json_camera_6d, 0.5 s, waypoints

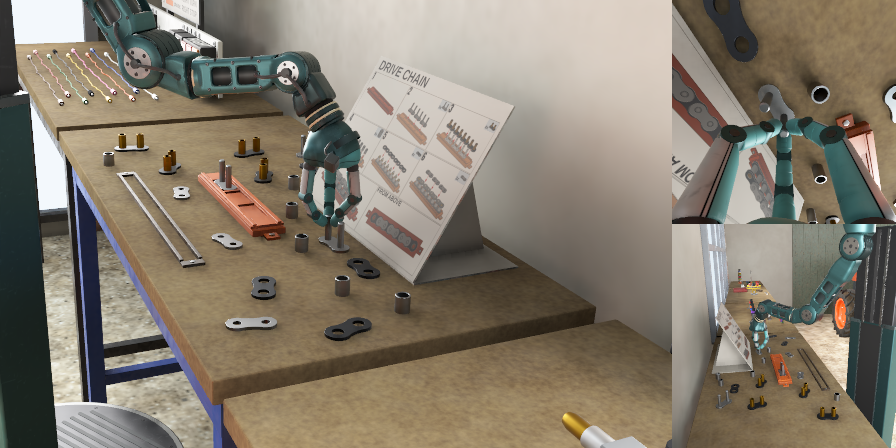R -12 -12 1461, -4 94 35, -87 -21 45, 5, tips 0 -12 152, 10 6 152, -8 5 152. Base. Camera 551, 4 -93 -35
{"arm": {"position": [-0.012, -0.012, 1.461], "rotation": [-0.495, 0.286, -0.820, -0.868, -0.208, 0.451], "gripper": 0.005, "thumb": [0.000, -0.012, 0.152], "index": [0.010, 0.006, 0.152], "middle": [-0.008, 0.005, 0.152]}, "base": [0.000, 0.000, 0.000]}

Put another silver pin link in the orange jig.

{"arm": {"position": [-0.011, -0.040, 1.450], "rotation": [-0.495, 0.286, -0.820, -0.868, -0.207, 0.451], "gripper": 0.000, "thumb": [0.000, 0.002, 0.144], "index": [-0.007, -0.005, 0.140], "middle": [0.007, -0.004, 0.141]}, "base": [0.000, 0.000, 0.000]}
